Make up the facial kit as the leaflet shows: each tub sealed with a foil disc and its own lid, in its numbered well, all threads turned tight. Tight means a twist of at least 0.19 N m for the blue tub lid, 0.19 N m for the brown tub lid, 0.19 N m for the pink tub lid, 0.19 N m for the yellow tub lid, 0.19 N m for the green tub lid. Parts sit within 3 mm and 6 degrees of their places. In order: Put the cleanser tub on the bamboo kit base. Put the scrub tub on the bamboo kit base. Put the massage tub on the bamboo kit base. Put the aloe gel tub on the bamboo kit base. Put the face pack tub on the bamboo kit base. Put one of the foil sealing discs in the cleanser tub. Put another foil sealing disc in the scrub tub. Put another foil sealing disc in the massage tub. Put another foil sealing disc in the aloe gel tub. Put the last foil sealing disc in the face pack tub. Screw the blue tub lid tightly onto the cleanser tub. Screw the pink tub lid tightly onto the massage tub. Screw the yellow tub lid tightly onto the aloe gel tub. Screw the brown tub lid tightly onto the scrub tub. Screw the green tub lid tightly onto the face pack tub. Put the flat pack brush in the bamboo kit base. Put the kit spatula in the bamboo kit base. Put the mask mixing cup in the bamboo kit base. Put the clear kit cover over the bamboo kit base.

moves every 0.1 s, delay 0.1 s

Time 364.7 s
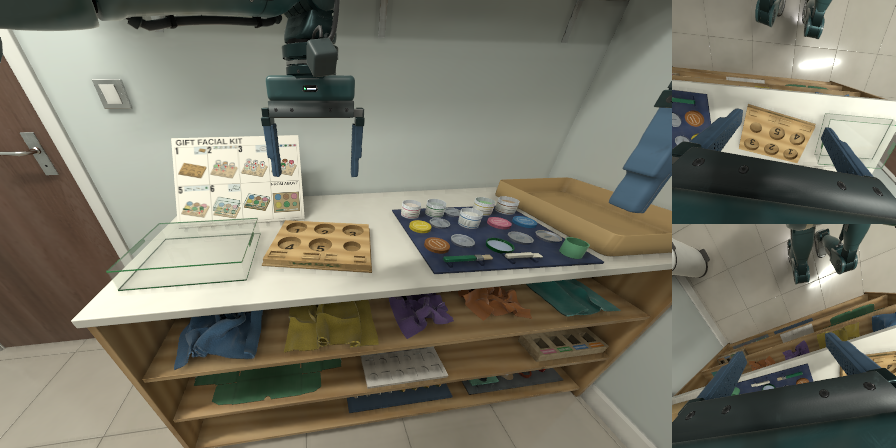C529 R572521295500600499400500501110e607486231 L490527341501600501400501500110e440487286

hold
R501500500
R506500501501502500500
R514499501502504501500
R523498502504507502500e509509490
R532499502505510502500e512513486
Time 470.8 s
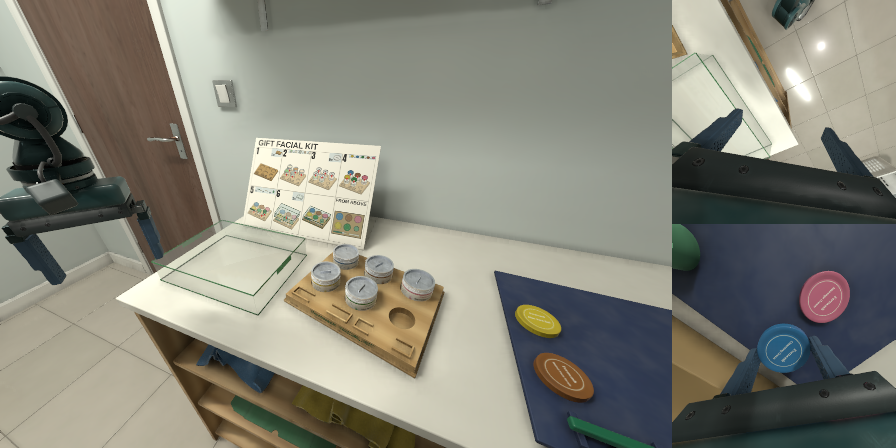C529 R678586292500600500445500583069e633543233 L412558321500600500413500450110e373517258

R448483523500490500500
R441492526499488500500
R440495527499487501500
R438497527500486501500
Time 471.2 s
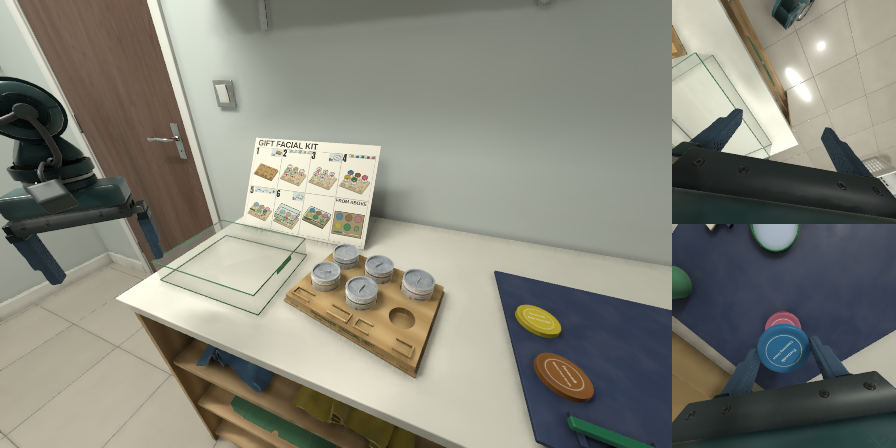C529 R657579301501600500433501574069e633542232 L412558321500600500413500450110e373517258

R438497527500485501500
R438497528500485501500
R439497528500486501500e497498529
R438497528500486500500e496495532 Le500498500
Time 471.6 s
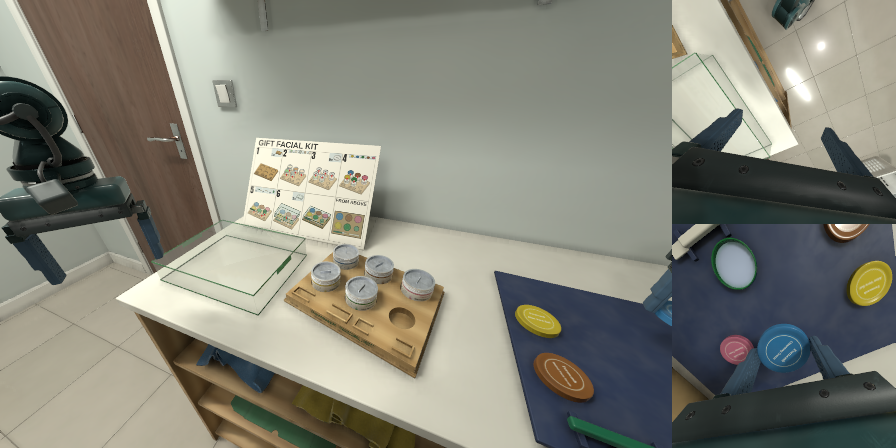C529 R632578313500600500419500559068e633543239 L412558321500600500413500450110e373517258

R439497527500486500500e493494535
R439496527500486500500
R439496527500486501500
R439496528500486501500
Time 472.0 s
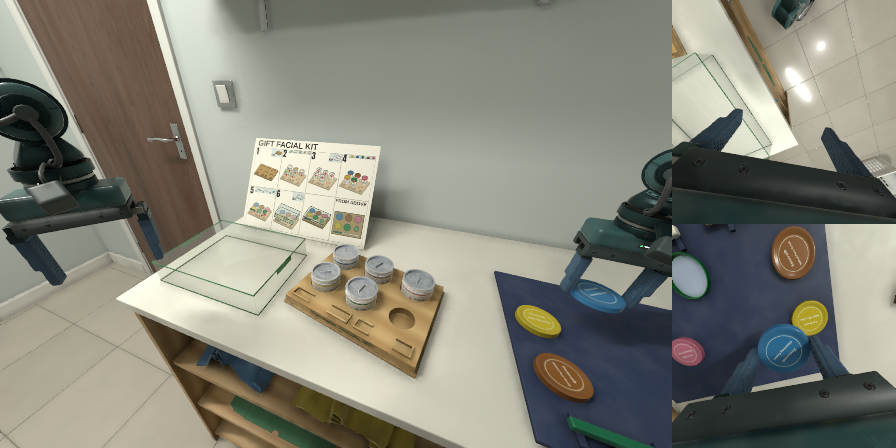C529 R606577324501600500409501542068e630541254 L412558321500600500413500450110e373517258

R439497528500486501500
R439497527500486500500
R439496527501486500500e472492544
R439496527501486500500
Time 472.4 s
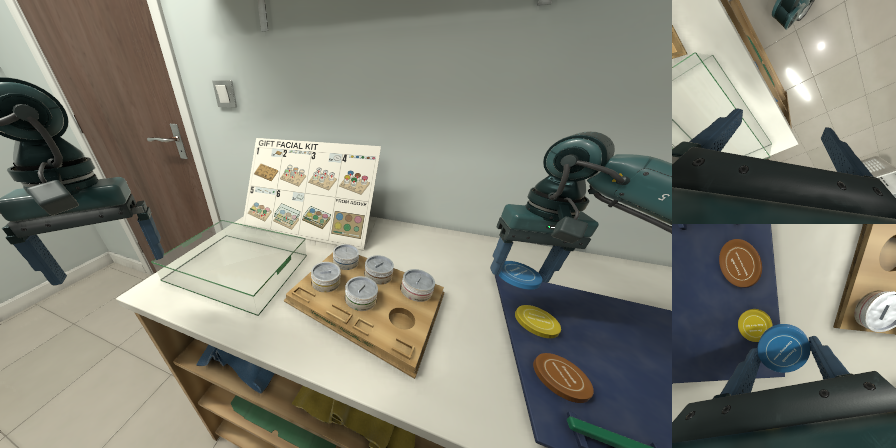C529 R580575336500600499403500522068e622540273 L412558321500600500413500450110e373517258

R439496528500486500500
R439496527500486500500
R439496527501486501500
R440496527501486501500
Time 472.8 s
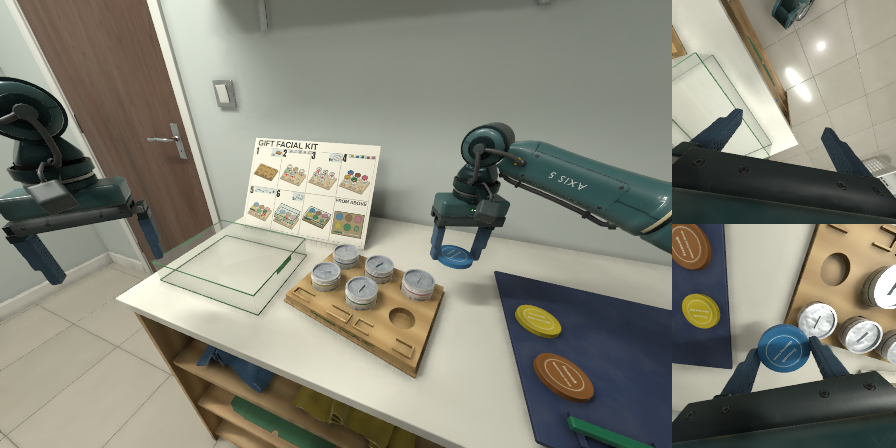C529 R555574347500600499400500502068e606536292 L412558321500600500413500450110e373517258

R440496527500486500500
R439496527500486500500
R439496527501486500500
R442497526501488500500
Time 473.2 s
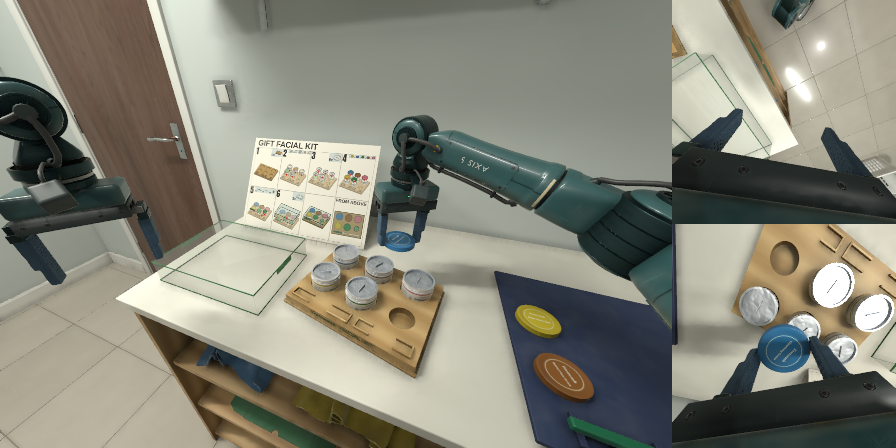C529 R530572358500600499402500482068e583534305 L412558321500600500413500450110e373517258

R446499525501491500500
R455503521501495500500
R465507517501497500500
R480511510
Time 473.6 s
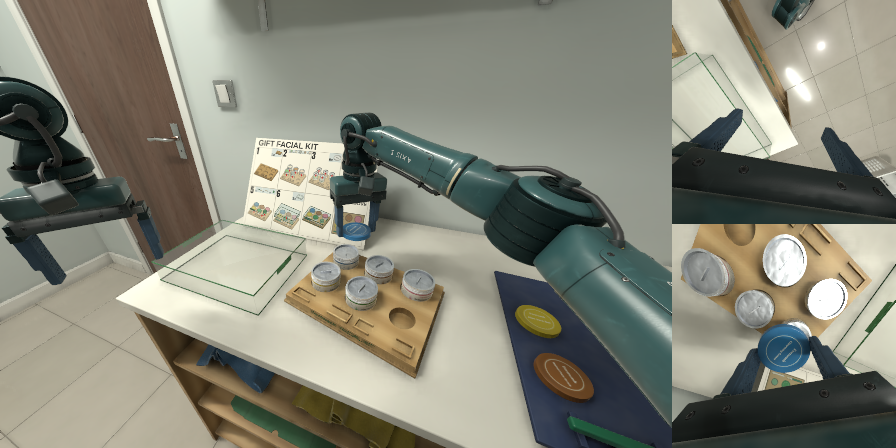C529 R508572368500600499404500471068e556531310 L412558321500600500413500450110e373517258

R492513505
R500510502
R501504501
hold
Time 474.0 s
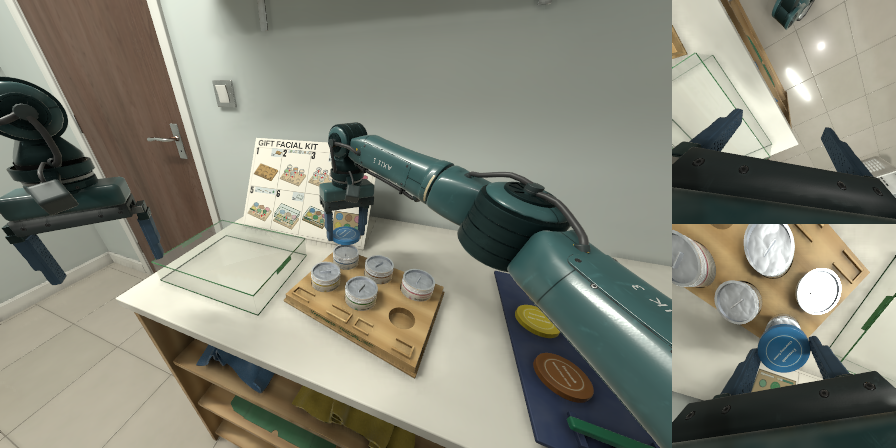C529 R505576370500600500405500470068e548533309 L412558321500600500413500450110e373517258

hold
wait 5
R501510499503500501500
R502519498506500503500
R502523497507500503500
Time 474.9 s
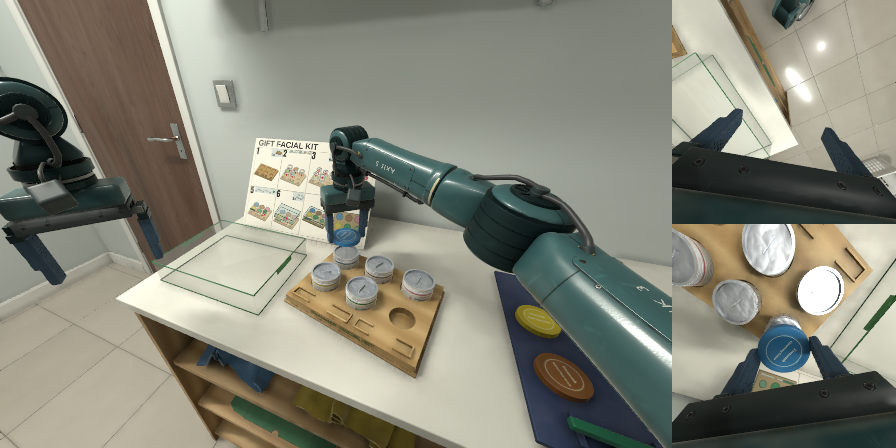C529 R505579369500600503405500470068e550534310 L412558321500600500413500450110e373517258

R501518498506500503500
R500512499
R500507500
R498503502
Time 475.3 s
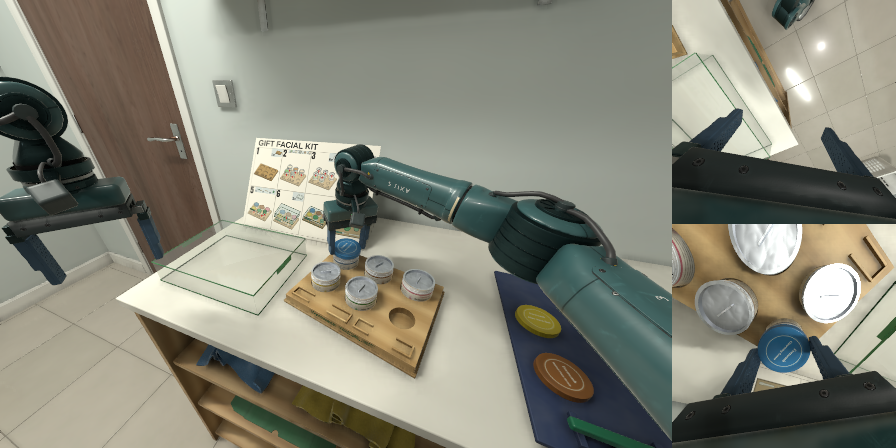C529 R505586369496599510405499470068e560539310 L412558321500600500413500450110e373517258

R497502504500500499500
R498501503500500497500
R499502502500500494500
R501501501499500494500
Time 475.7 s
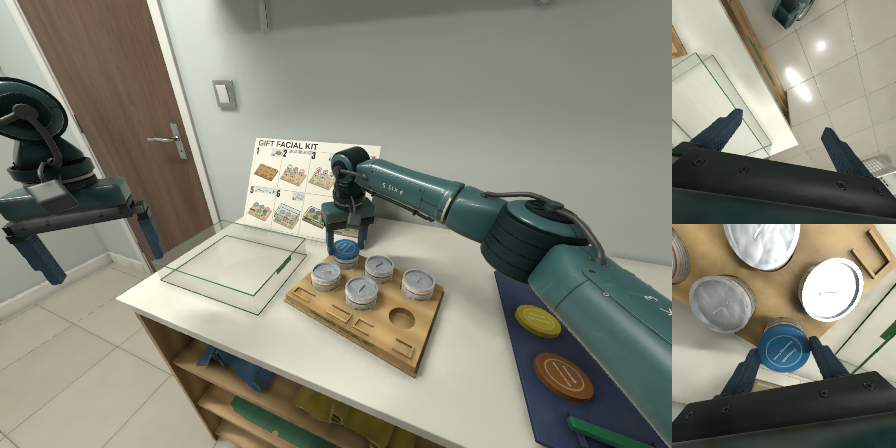C529 R505587370499600509405502470068e557539310 L412558321500600500413500450110e373517258

R502501501497500497500
R502501500494500501500
R501503500492500503500
R500503499494500503500
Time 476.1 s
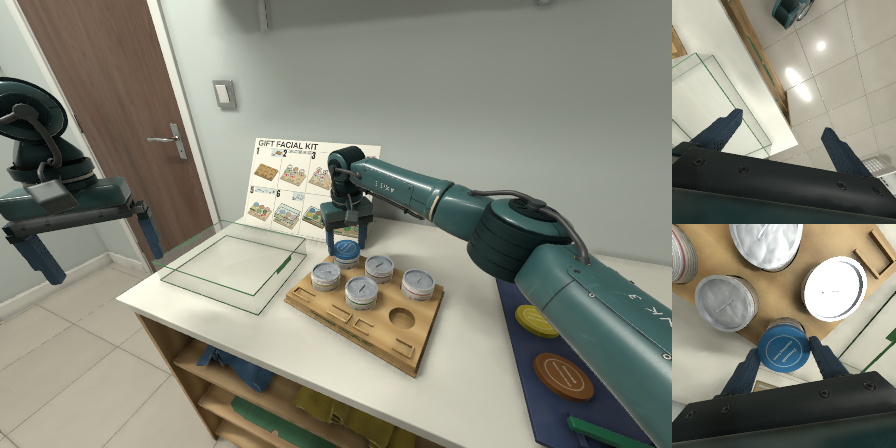C529 R505587370502600504405503470068e552538310 L412558321500600500413500450110e373517258

hold
R500503499
hold
hold
R500503500500511500500
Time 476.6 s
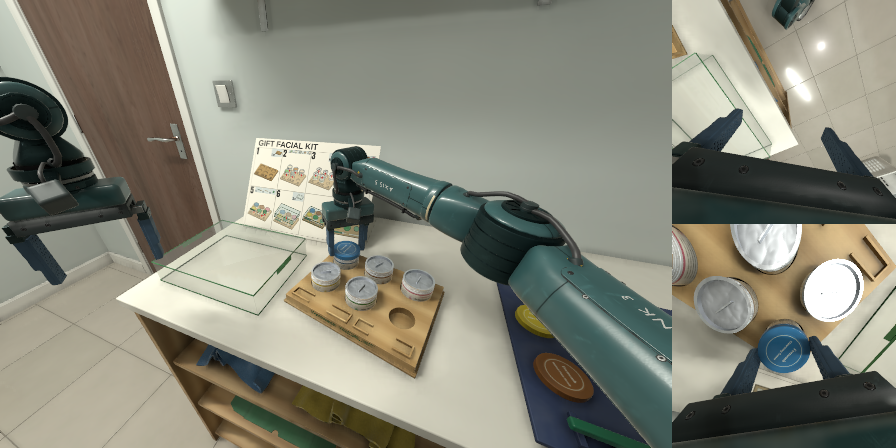C529 R505588370500600500405500470068e550539310 L412558322500600500413500450110e373517258

R500506500500529500500
R500509500500543500500
R500510500500548500500
R500510499499549500500
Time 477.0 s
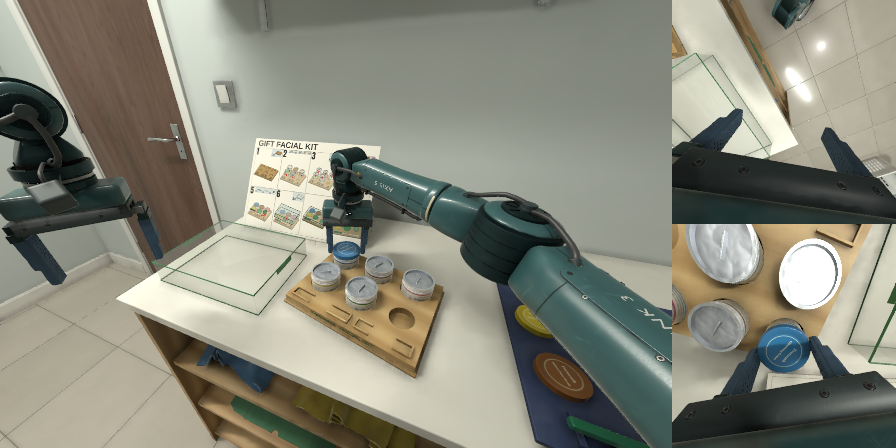C529 R505588370500600501401500513068e550539311 L412558322500600501413500450110e373517259

R500511499499549501500
R500512499499549501500
R500512499499548501500
R500512499499549500500
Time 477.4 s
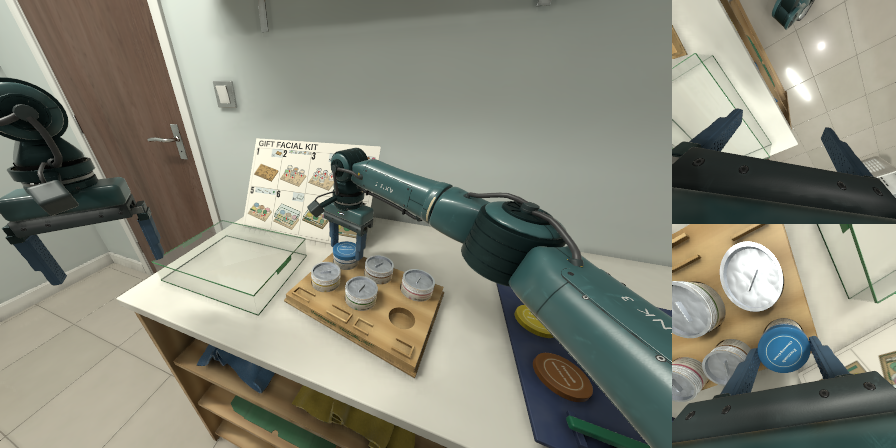C529 R505588370500600501432499573069e551539311 L412558322500600501413500450110e373517259

R500512499499549500500
R500512499499549500500
R500512499499549501500
R500512499499549501500
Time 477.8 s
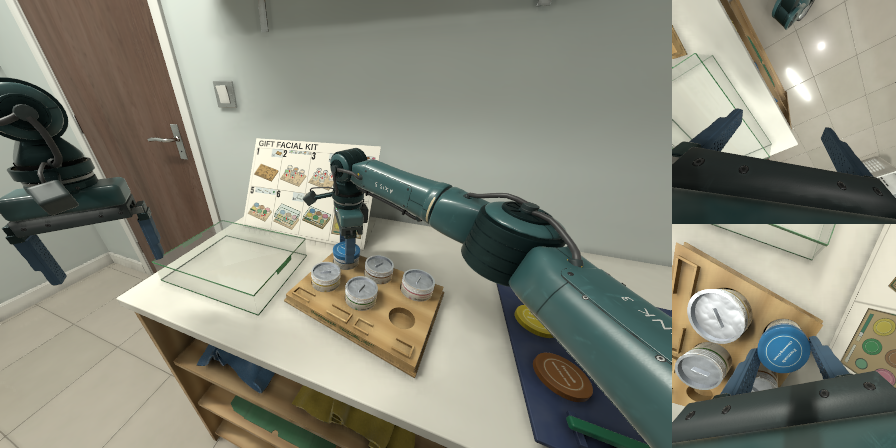C529 R505588370500600501495499600068e551539311 L412558322500600501413500450110e373517259

R500512499498549500500
R500512499498549500500
R500512499499548500500
R500513499499548501500
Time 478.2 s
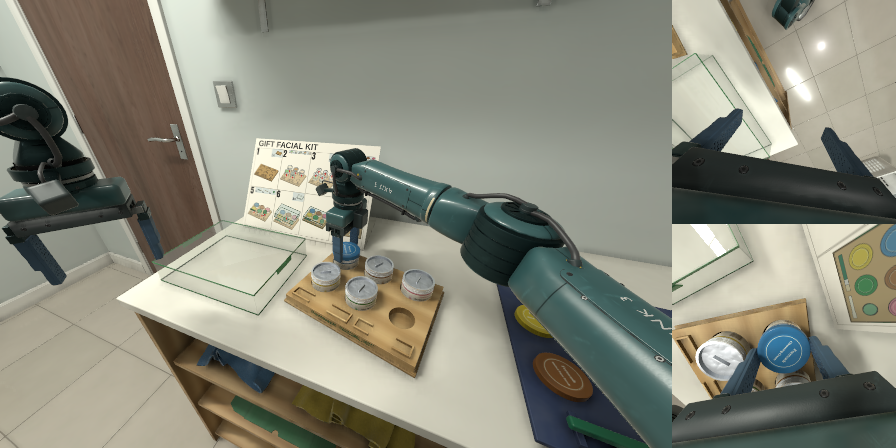C529 R505588370500600501560499580068e550540311 L412558322500600501413500450110e373517259

R500512499498549501500
R500512499498549501500
R500512499498549501500
R500512499499549500500
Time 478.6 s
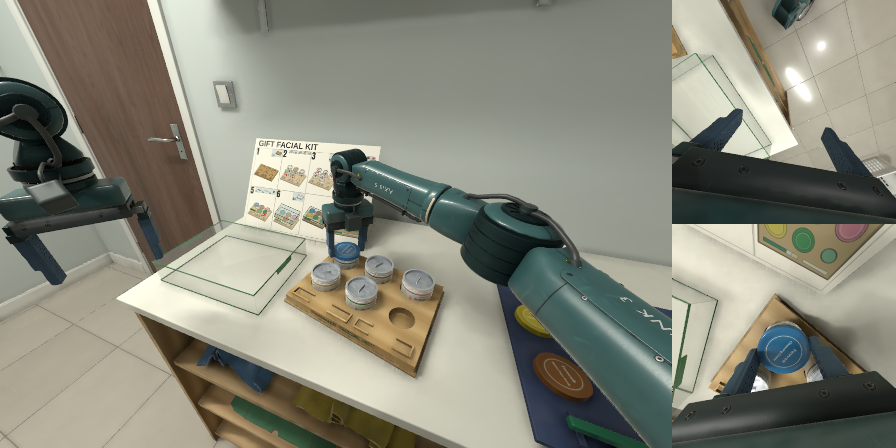C529 R505589370500600501597500524069e551540311 L412558322500600501413500450110e373517259

R500512499499549500500
R500512499499549500500
R500513499499549501500
R500512499499549501500
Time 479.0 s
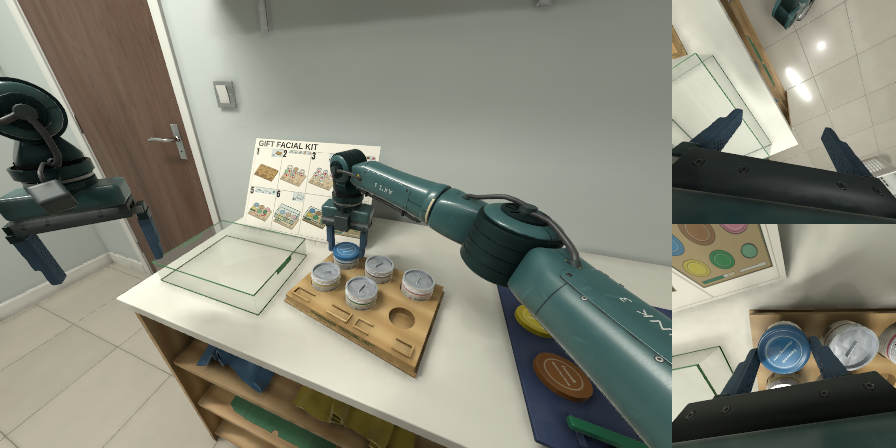C529 R505589370501600501590500456068e550540311 L412558322500600501413500450110e373517259

R500512499499549501500
R500512499498549501500
R500512499498549501500
R500513499499549500500
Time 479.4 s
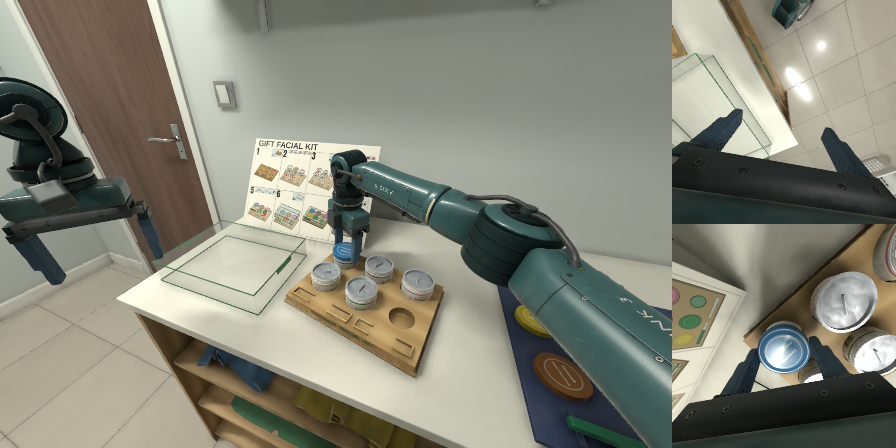C529 R505589370500600501540501408069e551540311 L412558322500600501413500450110e373517259

R500513499499548500500
R500512499499549501500
R500512499499549501500
R500513499498542500510
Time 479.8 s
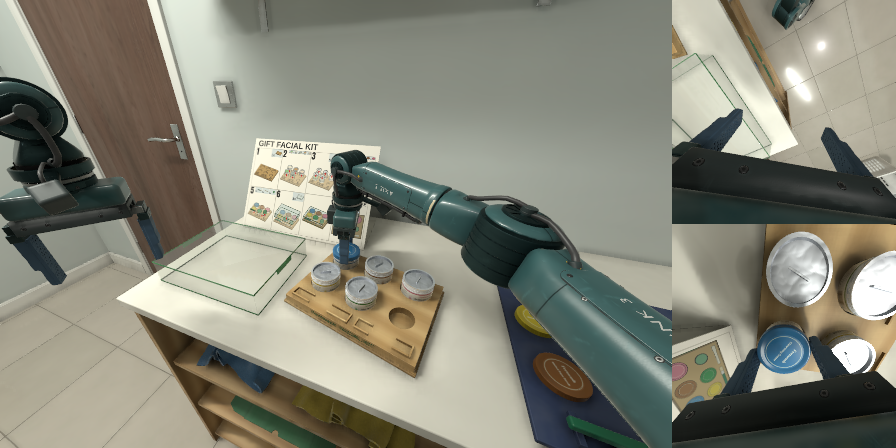C529 R505589370500600501472501404068e551540311 L412558322500600501413500450110e373517259

R500512499498524500500
hold
hold
R499496500500493500500
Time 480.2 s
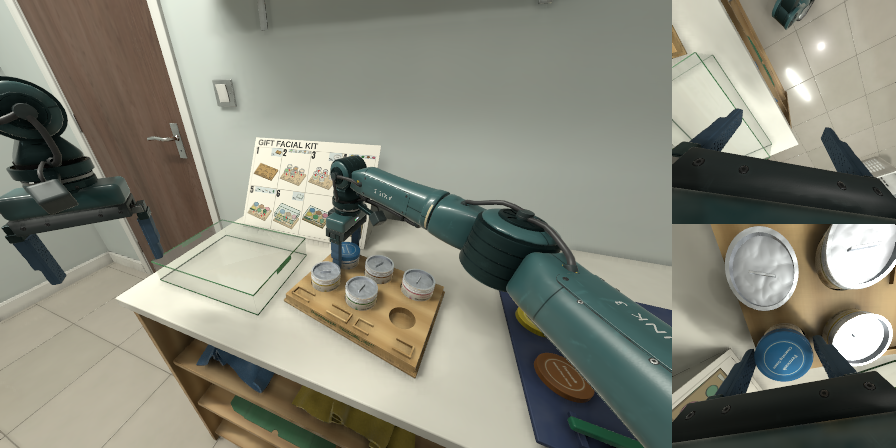C529 R505592370500600500445500416078e551542310 L412558321500600500413500450110e373517258

R500494501500475500500
R500492500500458500500
R501493500500451500500
R500496500500451500500
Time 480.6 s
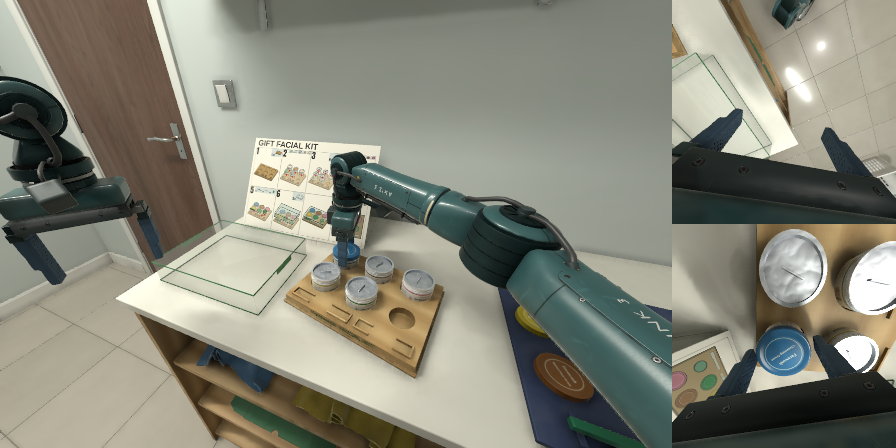C529 R505590370500600500484500401078e550541310 L412558322500600500413500450110e373517258

R500498500500452500500
R500499500500451500500
R500500500501460500480
R500500500501478500500
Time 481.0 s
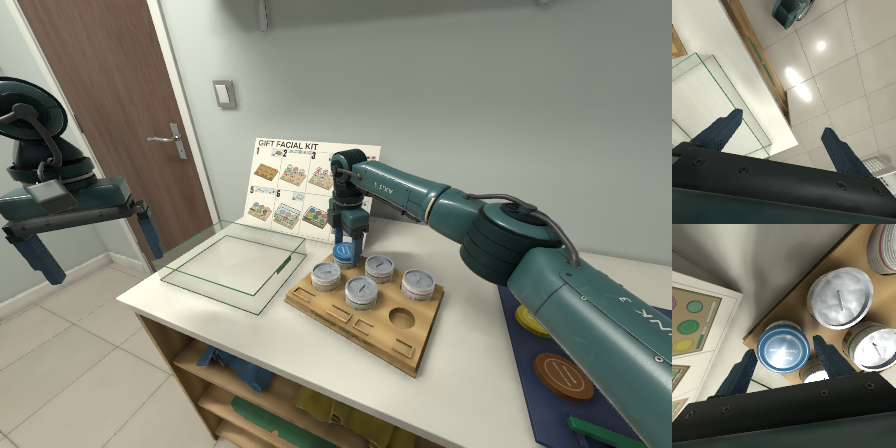C529 R505589370500600499550500414078e550540310 L412558321500600500413500450110e373517258

hold
hold
R500501500
R500504500
R500507500
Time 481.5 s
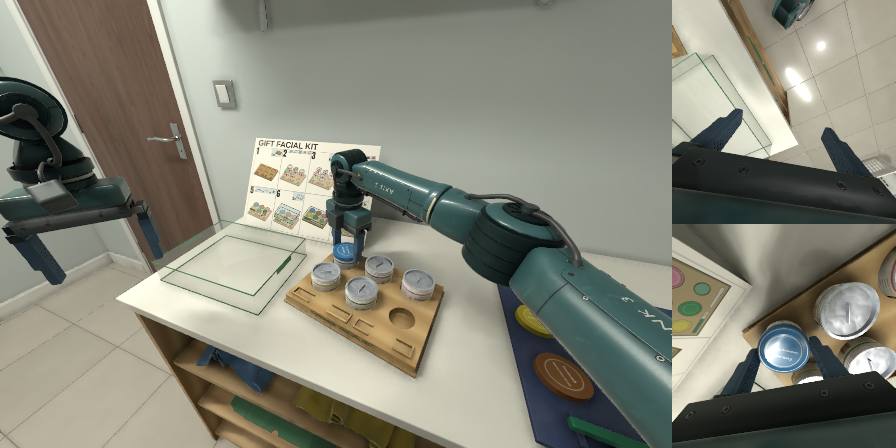C529 R505589370500600500560500420069e551540310 L412558321500600500413500450110e373517258

R500509500
R500511500
hold
R500512500
hold
R500513500499506500500
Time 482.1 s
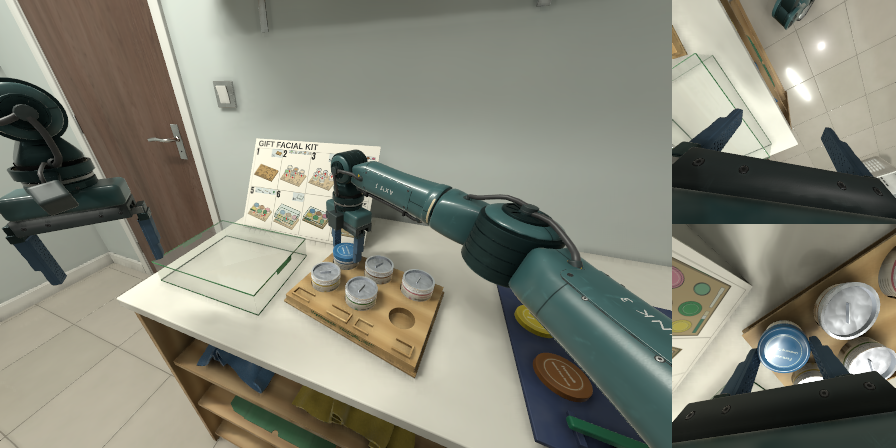C529 R505589370500600501560501420069e551540311 L412558322500600501413500450110e373517259

R500513500499519500500
R500513500499529500500
R500513500499533500500
R500513500499536500500
